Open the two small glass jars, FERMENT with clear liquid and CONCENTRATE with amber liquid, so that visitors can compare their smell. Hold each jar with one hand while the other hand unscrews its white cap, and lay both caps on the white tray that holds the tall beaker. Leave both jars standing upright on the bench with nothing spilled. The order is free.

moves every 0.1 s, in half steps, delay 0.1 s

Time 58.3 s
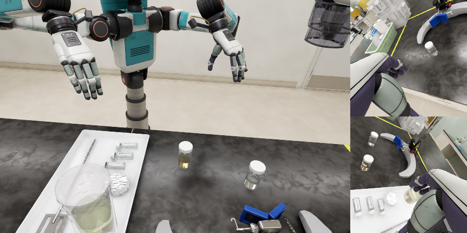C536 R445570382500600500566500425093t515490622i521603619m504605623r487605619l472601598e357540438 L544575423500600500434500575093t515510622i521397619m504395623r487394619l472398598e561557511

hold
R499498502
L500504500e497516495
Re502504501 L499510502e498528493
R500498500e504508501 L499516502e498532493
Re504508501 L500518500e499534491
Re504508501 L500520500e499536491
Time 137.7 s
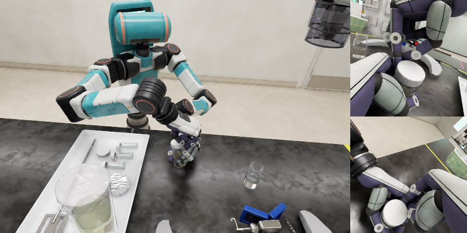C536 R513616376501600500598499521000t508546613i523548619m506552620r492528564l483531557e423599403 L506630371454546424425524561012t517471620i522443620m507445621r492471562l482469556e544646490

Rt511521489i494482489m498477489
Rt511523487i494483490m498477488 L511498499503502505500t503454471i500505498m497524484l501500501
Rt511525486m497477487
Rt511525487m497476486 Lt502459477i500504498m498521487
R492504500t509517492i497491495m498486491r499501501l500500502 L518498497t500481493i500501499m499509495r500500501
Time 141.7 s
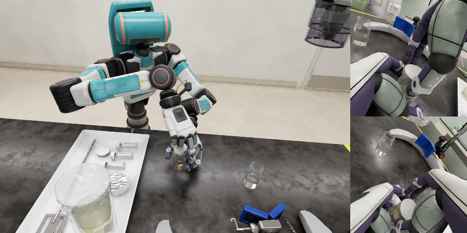C536 R512617374500600500553500415051t515515622i524580623m506581623r491531578l482532570e419592404 L508629370442542430423500564060t515490622i524415623m507415623r492469578l482468570e543644489

Rt500505500i500495500m500495500
Ri500495500
Ri500495500m500495500
Ri500495500m500495500
Ri500495500
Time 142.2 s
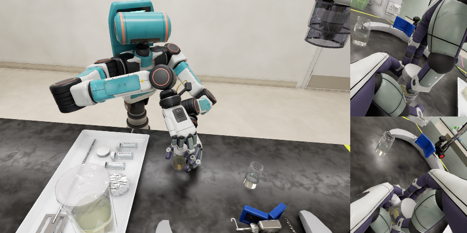C536 R512617374499600500553500415041t515519622i524574623m506575623r491531578l482532570e419592404 L508629370442542430423500564060t515490622i524415623m507415623r492469578l482468570e543644489

Rt500499500i500496500m500495500
Ri500496500m501500500
Ri500495500m500501500
hold
Ri500495500
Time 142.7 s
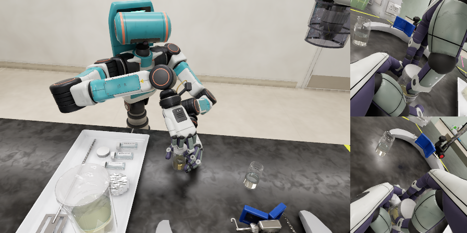C536 R512617374500600500553500415037t515518622i524567623m506573623r491531578l482532570e419592404 L508629370442542430423500564060t515490622i524415623m507415623r492469578l482468570e543644489

Ri500495500
Rt500505500i500498500m500498500
Rt501518496i499493498m500492498r500499497l501500498
Rt502524494i498491498m500489497r500499496l501499496
Rt502523493i498489497r500499496l502499496
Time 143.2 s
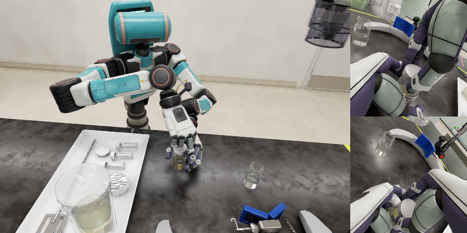C536 R512617374500600500553500415033t515520622i524565623m506572623r492531577l482532569e419592404 L508629370442542430423500564060t515490622i524415623m507415623r492469578l482468570e543644489

Rt503526492i498486496m500487496r500499496l502499496
Rt503530489i498483495m499485494r500499496l502500496
Ri498484495r500499496l501499496
Rt503532488i497483495m499483494r500499496l501499496
Rt503531489r500499496l500499496
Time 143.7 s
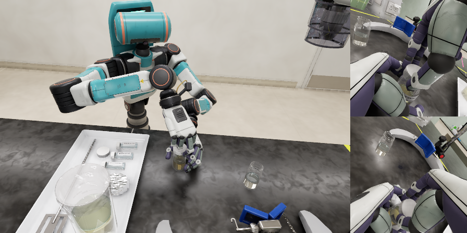C536 R512617374500600500553500415030t515522622i524562622m505571622r492529571l484530562e419592404 L508629370442542430423500564060t515490622i524415623m507415623r492469578l482468570e543644489

hold
Rt503532488i498483495m501482494r500499496
Rt503534487r500499496l500501498 Lt500498500i500504500m500502500
Rt503535486m500481493r500500496 Lt500496500i500506500m500505500
Ri496483495 Li500506500
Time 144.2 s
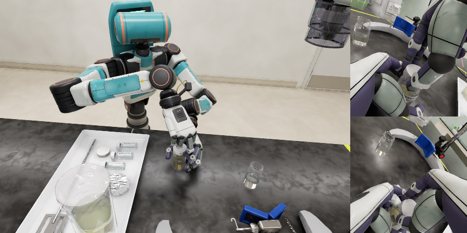C536 R512617374500600500553500415029t515522622i525562623m506571623r492528567l483530558e419592404 L508629370442542430423500564058t515489622i524417623m507416623r492469578l482468570e543644489

Rt504535486r500501497 Lt500496500i500506500m500505500
Li500505500m500505500
Rt505536485 Lt500497500i500505500
Lt500497500i500505500m500504500
Rt505538484m501480492r500500498 Lt500497500i500505500m500504500
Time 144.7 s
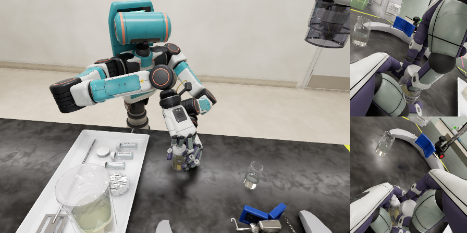C536 R512617374500600500553500415029t514522622i523561622m505570623r492529565l483531557e419592404 L508629370442542430423500564045t515484622i524426623m507424623r492469578l482468570e543644489

Rt505538483i498483494 Lt500497500i500504500m500504500
Rt505539483 Lt500496500i500505500m500504500
Rt505540482i497482494m500479491 Lt500496500i500505500m500504500
Lt500496500i500505500m500504500
Rt506541481i496481493m499478490 Lt499500500i500505500m500504500
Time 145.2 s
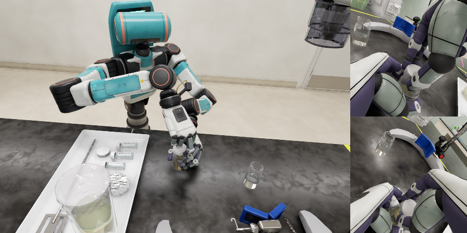C536 R512617374500600500553500415029t514523622i523561623m507571623r492528564l483531557e419592404 L508629370442542430423500564033t515480622i524434623m507431623r492469578l482468570e543644489

Rm498477490 Lt500501500m500504500
Rt507542480i497479493 Li500500499m500504500
Rt507542479 Lm500504501
Lm500504500
Li500498500m500505500
